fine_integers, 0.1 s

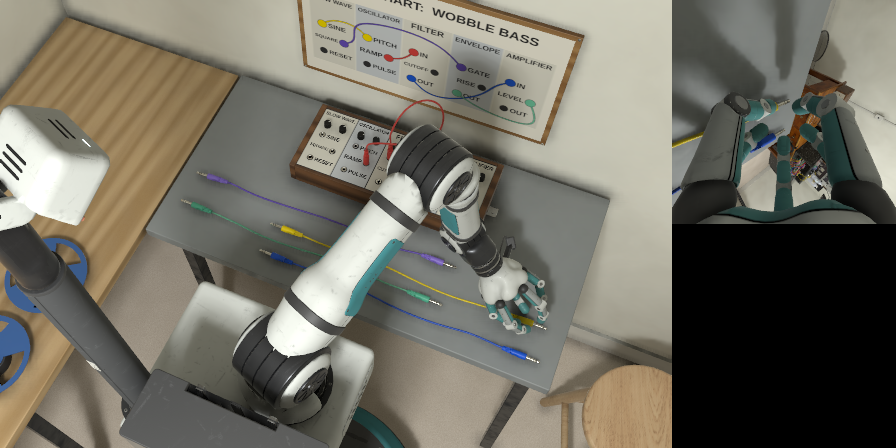R 450 -333 842, -14 -70 -70, -69 -44 58, 42, tips 0 -29 147, 28 -9 147, 17 24 146, -17 23 146, -28 -9 147. Base. Camera -238 -257 2347, 43 22 -88, 41 -91 -3
45006,-33350,84201,21583,-9497,2084,4217,0,-2883,14694,2787,-878,14681,1704,2375,14618,-1745,2342,14649,-2780,-880,14694,0,0,0

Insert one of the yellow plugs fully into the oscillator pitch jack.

44927,-33367,82999,21604,-9494,2124,4184,0,-2950,14701,2805,-879,14659,1721,2405,14631,-1732,2310,14637,-2821,-878,14672,-12,11,0
